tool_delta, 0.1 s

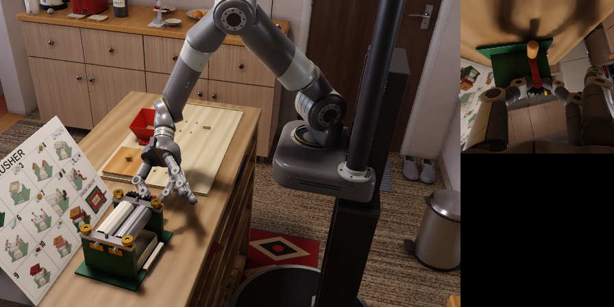R -178 773 996, -5 51 -86, 95 -25 -21, 14, tips 0 -20 175, 30 103 174, 0 17 177, -30 98 175. Base. Camera 877, 2 53 85, 100 -4 0

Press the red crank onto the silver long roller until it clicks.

R504501495500500500486t500522491i500505497m500461478r500500500
